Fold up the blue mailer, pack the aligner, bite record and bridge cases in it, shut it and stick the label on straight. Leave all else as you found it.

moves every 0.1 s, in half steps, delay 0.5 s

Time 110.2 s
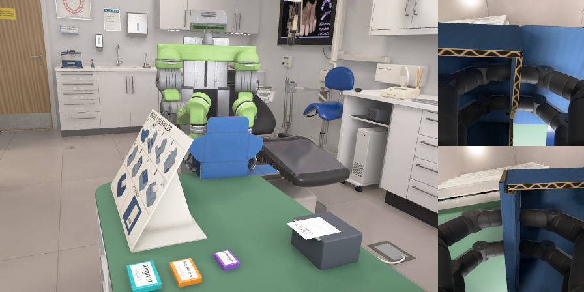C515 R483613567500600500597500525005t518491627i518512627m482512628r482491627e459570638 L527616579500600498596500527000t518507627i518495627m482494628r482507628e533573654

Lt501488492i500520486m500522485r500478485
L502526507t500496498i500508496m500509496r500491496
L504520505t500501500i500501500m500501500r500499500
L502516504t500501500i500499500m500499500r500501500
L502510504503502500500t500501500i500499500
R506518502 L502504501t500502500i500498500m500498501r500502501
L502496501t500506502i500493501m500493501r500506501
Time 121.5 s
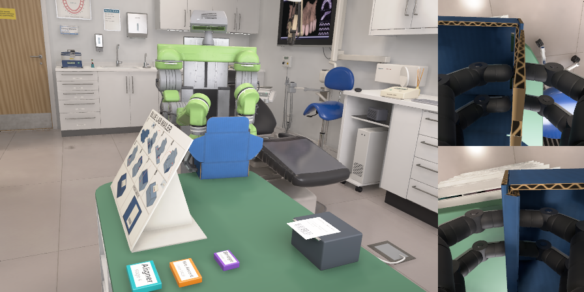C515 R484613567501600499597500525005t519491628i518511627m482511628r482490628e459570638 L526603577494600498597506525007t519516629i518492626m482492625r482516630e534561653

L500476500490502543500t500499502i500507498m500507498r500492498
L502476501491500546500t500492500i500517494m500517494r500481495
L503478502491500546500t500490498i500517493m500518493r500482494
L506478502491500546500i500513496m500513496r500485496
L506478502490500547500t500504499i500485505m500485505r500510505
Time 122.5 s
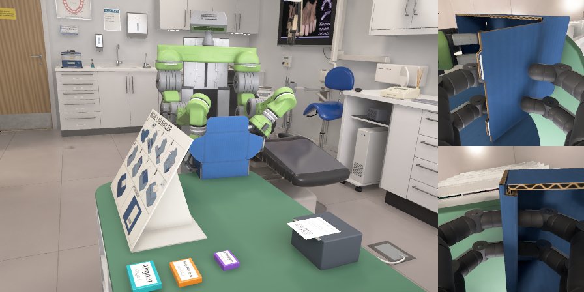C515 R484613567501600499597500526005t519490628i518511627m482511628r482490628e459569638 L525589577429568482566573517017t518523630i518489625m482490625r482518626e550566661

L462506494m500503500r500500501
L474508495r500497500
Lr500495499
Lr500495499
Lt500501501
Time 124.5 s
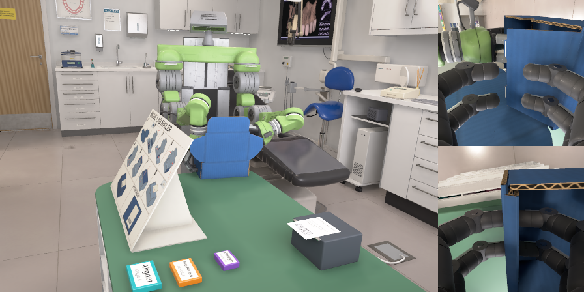C515 R484613567501600499596500526005t519490628i518511627m482511628r482490628e459569638 L522588577411537475536593510021t518519629i518481630m482481630r482518630e552575665

L500528500507500470500t500503502
L493524500510500460500
L491518498513500452500t500499499
L491514498514500448500
L491514498514500445500i500501501
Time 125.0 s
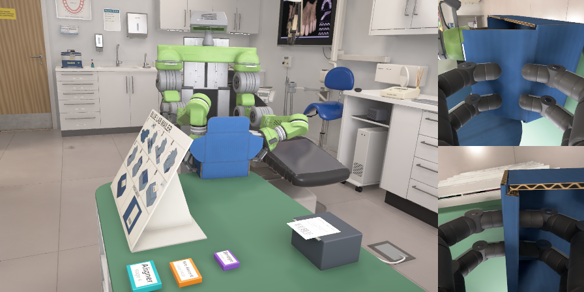C515 R484613567501600499596500526005t519490628i518511627m482511628r482490628e459569638 L527596579412541475539591511021t518519630i518482630m482482631r482518630e553576665

L491514498514500445500
L493512500514500445500m500501500
L497516500514500445500
L500522500514500445500
L502524501512500451500
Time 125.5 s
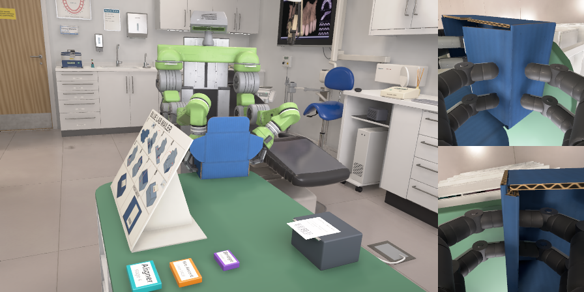C515 R484613567501600499596500526005t519490628i518511627m482511628r482490628e459569638 L526602579436574482572567520023t518520631i518480630m482480630r482519630e547571662

L503524502511498458500i500502500m500502500
L503520502507498470500i500503500
L502510501502500484500
Lm500502501
L503502500500500500500
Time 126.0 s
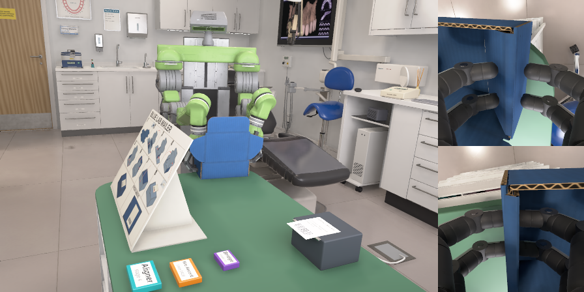C515 R484613567501600499596500526005t519491628i518511627m482511628r482490628e459569638 L526606578479598494594522525024t518520631i518480631m482480630r482519630e537565656

hold
Li500501499
L502504501t500495500m500501499r500495500
L502508501501500498500
L502510501t500495500r500495500
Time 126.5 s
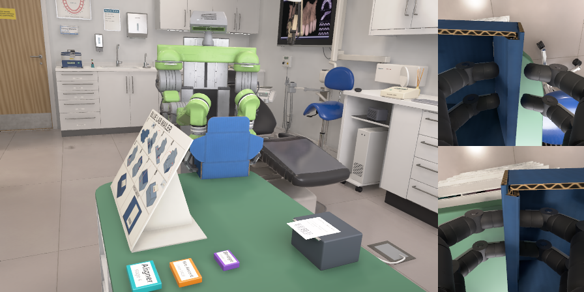C515 R484613567501600499596499526005t519491628i518511627m482511628r482490628e459569638 L527609579497600498596503527022t518520631i518481631m482481631r482519630e534565654

L502512501501500496500t500497500i500500501r500495500
L502514501t500500499i500504499m500504499r500496499
L500516500501500498500t500492494i500517491m500517491r500486491
L502516501t500485489i500527482m500527483r500476482
L502516501501500498500t500483488i500529480m500529480r500472479
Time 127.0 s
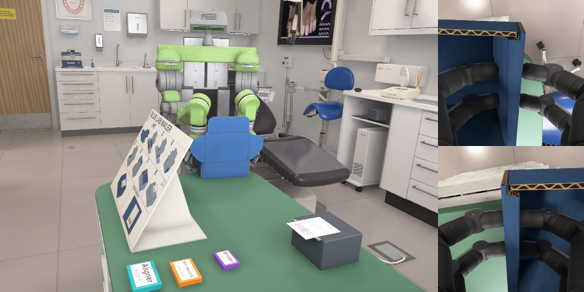C515 R484613567501600499596499526005t519491628i518511627m482511628r482490628e459569638 L527610579498600499596503527018t518515631i518481630m482481630r482514630e533565654

L496516499t500487492i500520488m500520488r500476484
L496520499
L496524499t500487492i500521487m500521487
L496526499i500521486m500522486r500476483
hold
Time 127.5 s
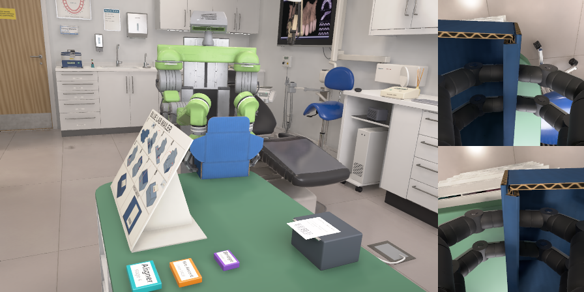C515 R484613567501600499596500526005t519490628i518511627m482511628r482490628e459569638 L528611579500600499596500527005t518510627i518489626m482489626r482510627e533566654

hold
R501514506 L496520499
R501508506 L496514499
R498502513502502501500 L496508499
R495498524502504501500 L494504501502502501500
R492498534500506500500 L492502511502506501500
R490498540500508500500 L489500522502508501500
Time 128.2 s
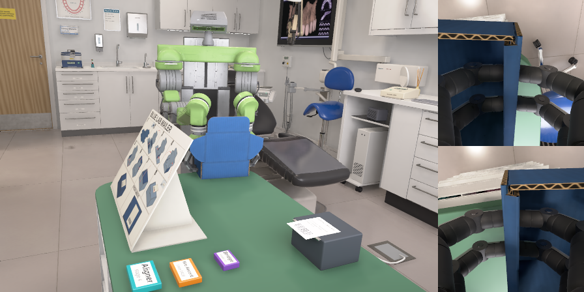C515 R484613567501600499597499526005t519491628i518511627m482511628r482490628e459569638 L528611579501600498596500527005t518510627i518489626m482488626r482510627e533567654

R488498543501508498500 L485502526502510501500
R488500543501506498500 L484502528502510501500
R489500542502508501500 L484502528502512501500
R490498537502508501500 L485502524502512501500
R495498524 L489502514
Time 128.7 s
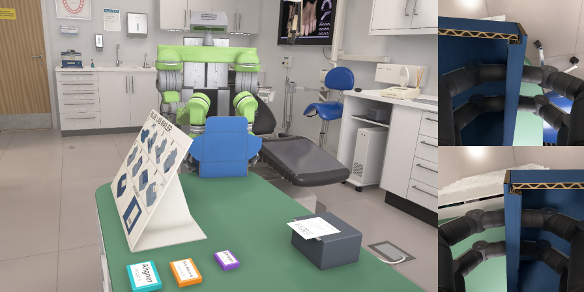C515 R482613572500600499598500520005t519491628i518512628m482511629r482490629e457570644 L527611580500600499597500523005t518510628i518489627m482488627r482509628e533567656

R500500510
L496502502t501486489m500522484r500476481
hold
hold
B505498503
